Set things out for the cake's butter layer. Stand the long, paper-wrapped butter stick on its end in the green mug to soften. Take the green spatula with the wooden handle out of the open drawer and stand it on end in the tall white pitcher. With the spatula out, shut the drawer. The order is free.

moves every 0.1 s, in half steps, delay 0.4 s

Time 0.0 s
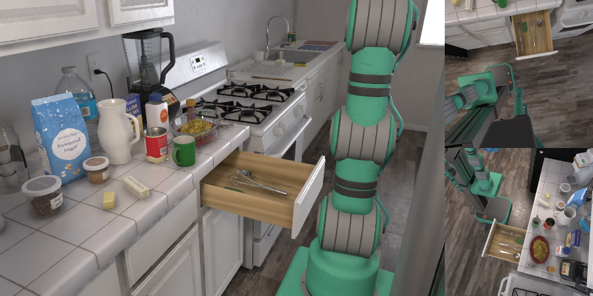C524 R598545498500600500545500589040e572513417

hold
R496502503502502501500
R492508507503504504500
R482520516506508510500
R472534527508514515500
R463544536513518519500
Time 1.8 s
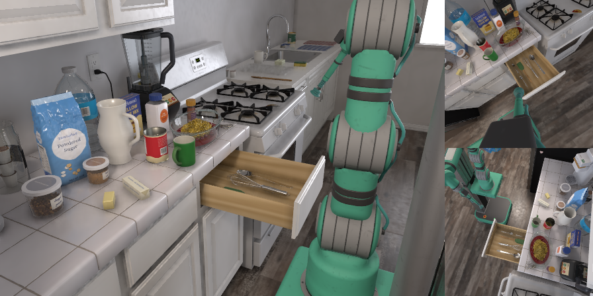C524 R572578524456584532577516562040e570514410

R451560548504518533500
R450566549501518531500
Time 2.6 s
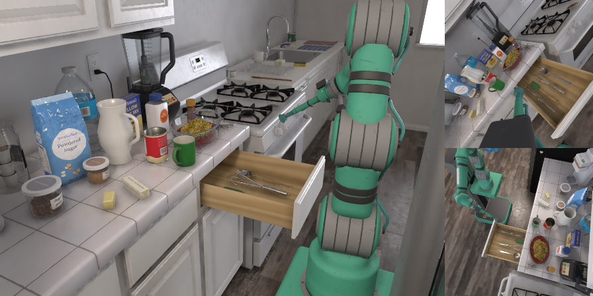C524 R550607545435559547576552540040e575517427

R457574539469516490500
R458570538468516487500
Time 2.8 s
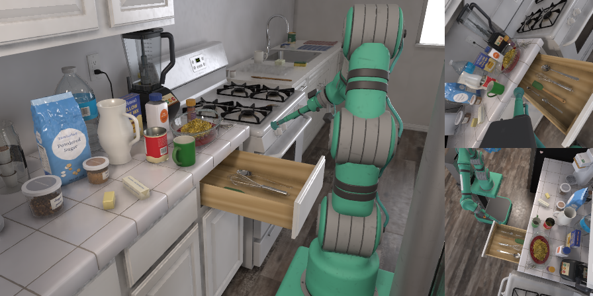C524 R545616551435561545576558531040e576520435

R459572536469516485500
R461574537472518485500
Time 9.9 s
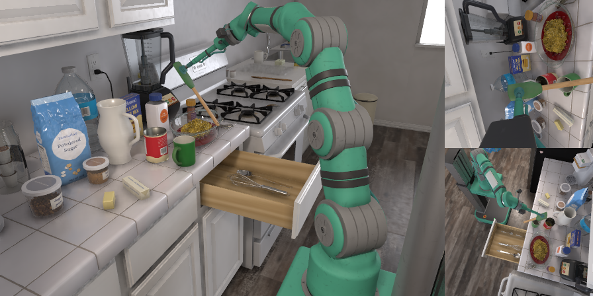C524 R464561566422555528552583481000e554526454

R410436489506498516500
R407440491508498521500
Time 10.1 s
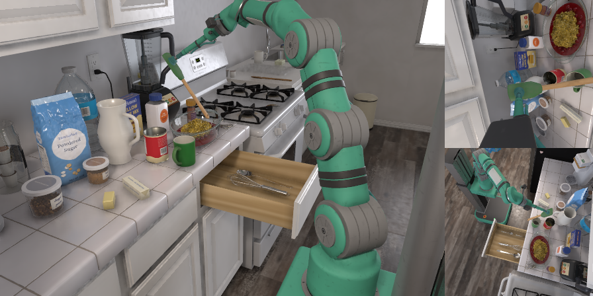C524 R456553564420554527551584483000e550527456

R401446493510498527500
R399456499510498531500
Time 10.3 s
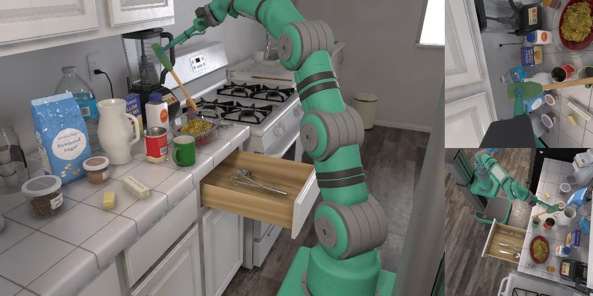C524 R447545562418551526548586484000e547529458

R402468500510498536500
R410476504512500536500
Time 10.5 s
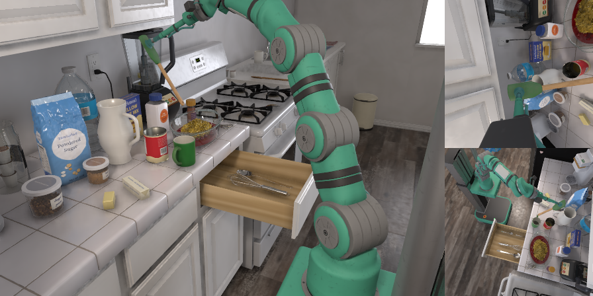C524 R437539561415545527543589486000e543531459

R422484505511502534500
R433490506510502531500
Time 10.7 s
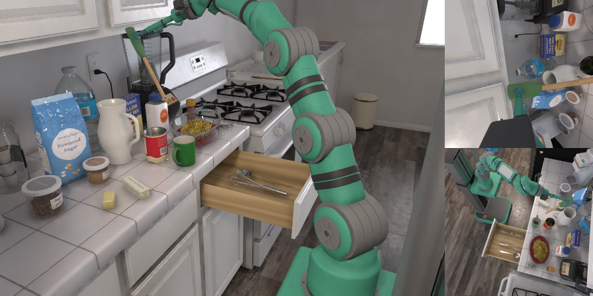C524 R426534561410534527533594490000e540533460

R452492504507500523500
R468496502505500513500
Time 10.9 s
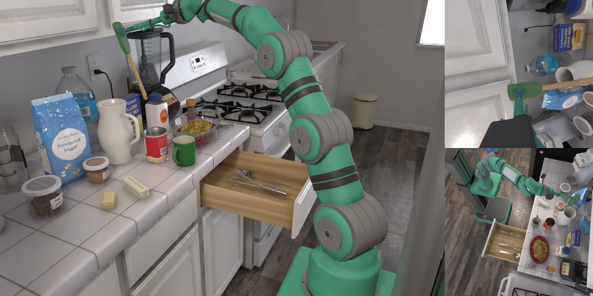C524 R416531561406521528520598494000e537534460

R485494499503500508500
hold
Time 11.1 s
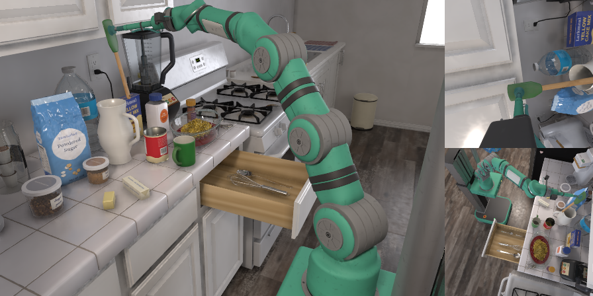C524 R409530562405510529509600497000e534536460

hold
R496500500
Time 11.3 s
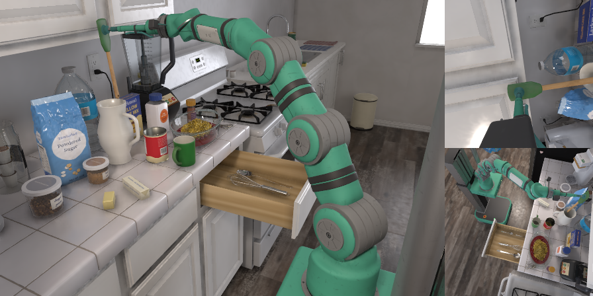C524 R406529562404504529504600499000e532538461

R496502500
R496510500
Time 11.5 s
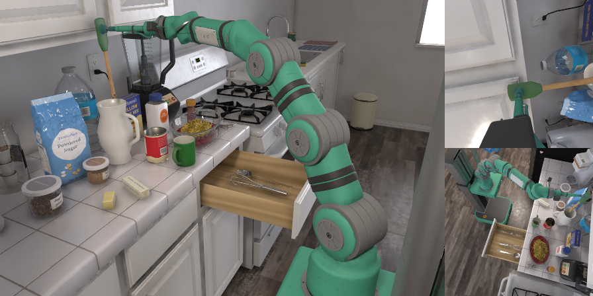C524 R405529562404502529502600499000e532538461

R496522500
R493544501499500497500
R490566502
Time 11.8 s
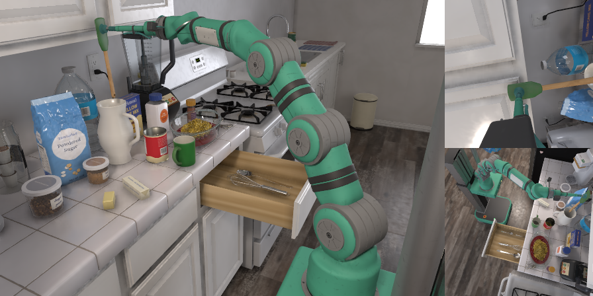C524 R405529562404502529502600499000e532538461

R488586501500500496500
R488598501498500495500
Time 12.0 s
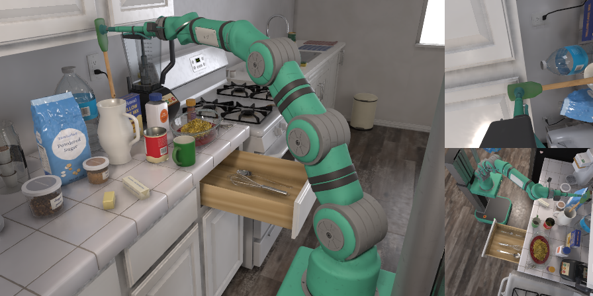C524 R405531562404502529502600499000e532538461

R486600502498500495500
R485598504499500493500
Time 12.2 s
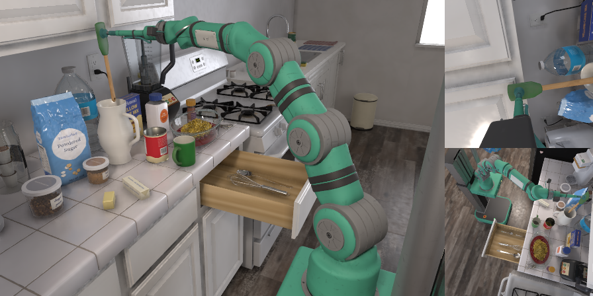C524 R405536562404503529503600499000e532538461

R483592503497500492500
R483586503497500492500
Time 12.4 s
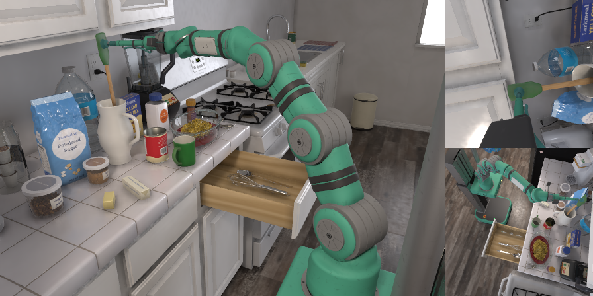C524 R404546562405505529505600498000e531540462

R482584505498500490500
R480580504498500490500
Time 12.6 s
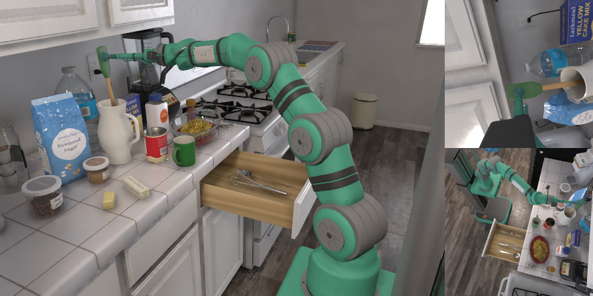C524 R402557562405507529507600498000e530542463

R482572505497500492500
R485562504499500493500
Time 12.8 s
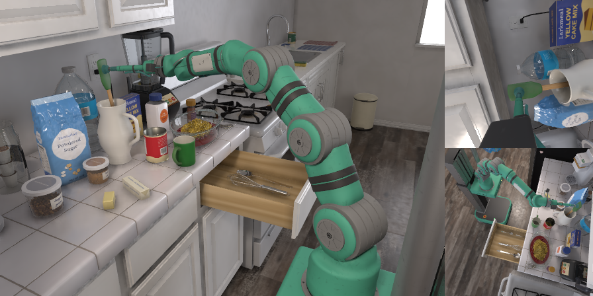C524 R401567563405510529510599497000e528544464

R490546502498500495500
R493530501
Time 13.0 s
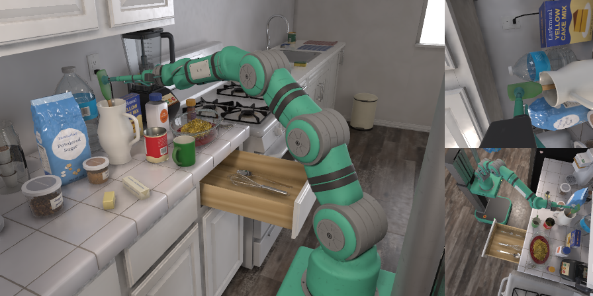C524 R399576563405514529513599496000e526547466

R497520501
R497518501
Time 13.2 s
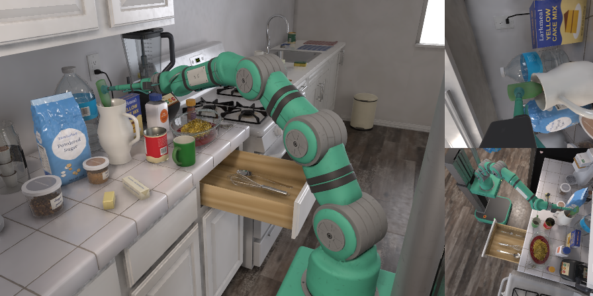C524 R398584564406517529516599495000e525550467

R497510501
R497504501500500500530
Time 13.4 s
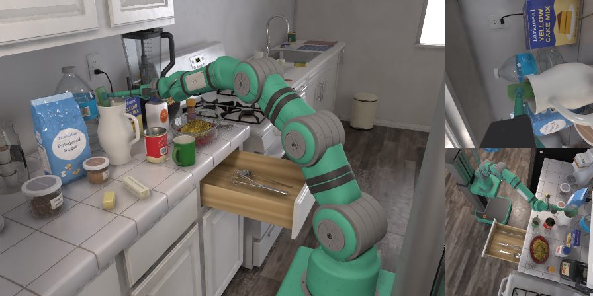C524 R397588564406518529518598494000e524551468

hold
hold
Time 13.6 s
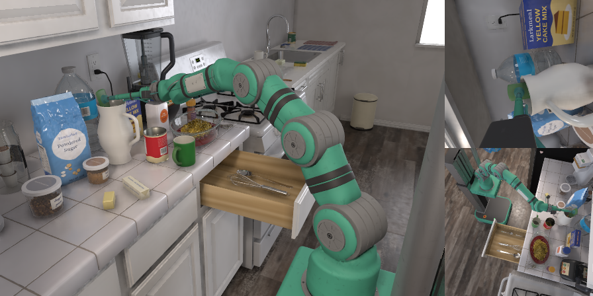C524 R397590564406519529518598494000e524552468

hold
hold
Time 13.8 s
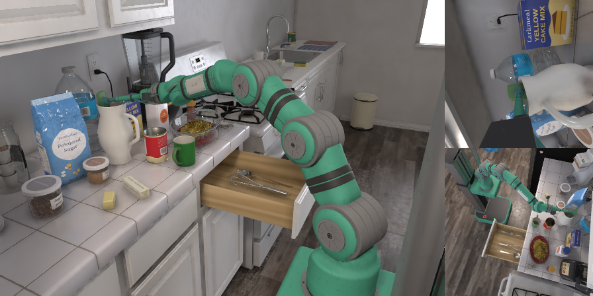C524 R397591564406518529518598494000e524552468

hold
hold
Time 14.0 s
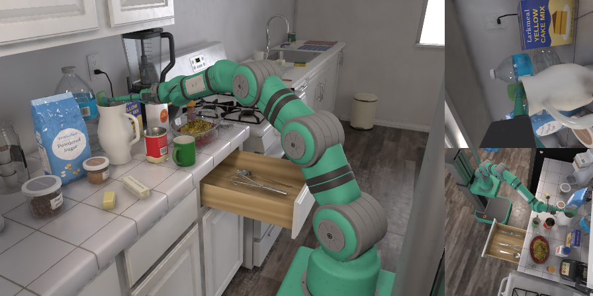C524 R397591564406518529518598494000e524552468

hold
R512494494499500497500
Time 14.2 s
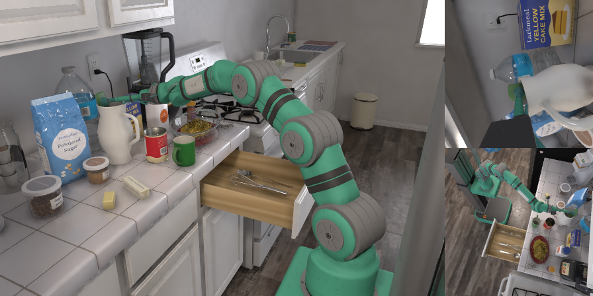C524 R396592564406519529518598494040e524551468

R525488490498500495500
R545474484498500490500
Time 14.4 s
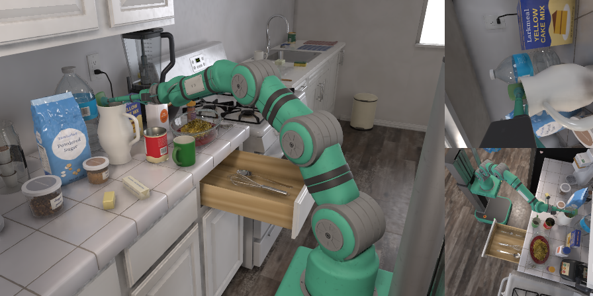C524 R396592564406519529518598494040e524551468

R560472475492498485500
R564474459484494483500
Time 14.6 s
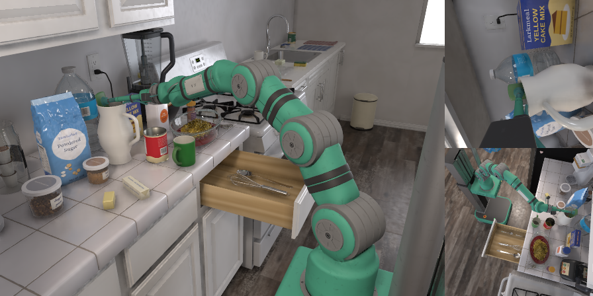C524 R397592564406520529519598494040e525551468

R558486443474492481500
R542498438468492483500
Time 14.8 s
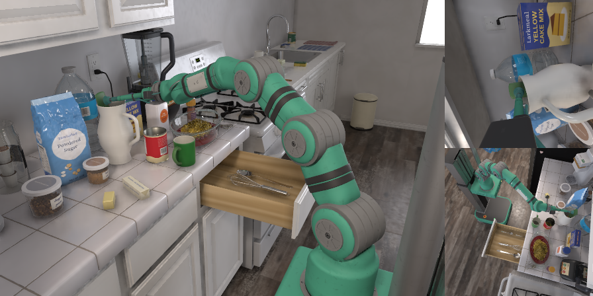C524 R401590563407523529522597493040e527547465

R528506436466490484500
R519514436464490483500
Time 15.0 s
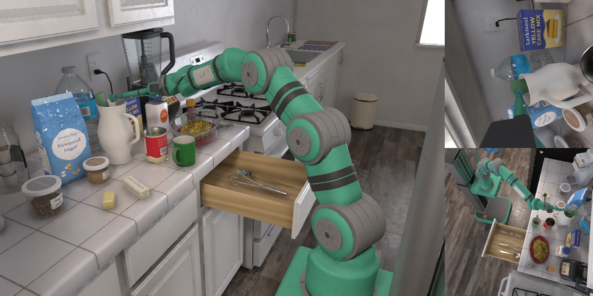C524 R408587559408529526527596488040e532541462

R517512435465492481500
R517514435468494478500
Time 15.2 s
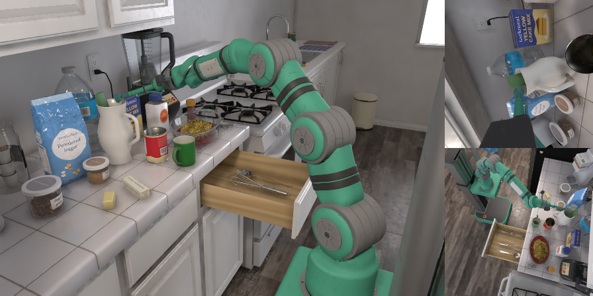C524 R413586552409537520533592478040e535536459

R517518437472496476500
R514524442473498472500
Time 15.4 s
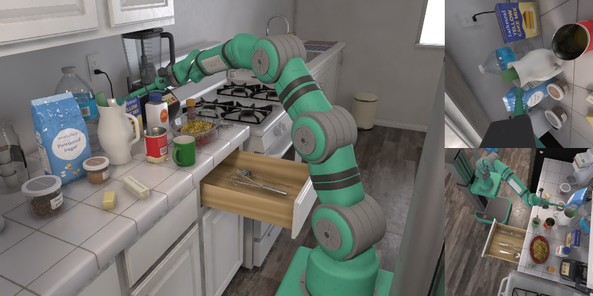C524 R416588545411545511539586468040e536535458

R513528449477502469500
R512536455483504465500
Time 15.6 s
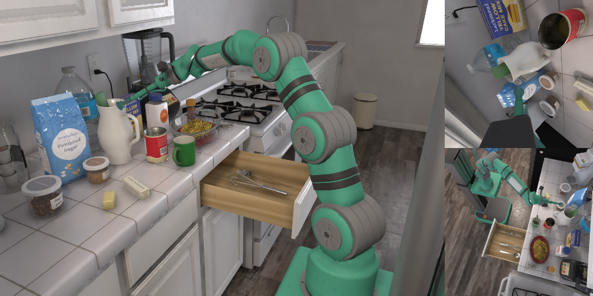C524 R417590538415552504546578458040e536534457

R510536460486506465500
R508538469488508464500
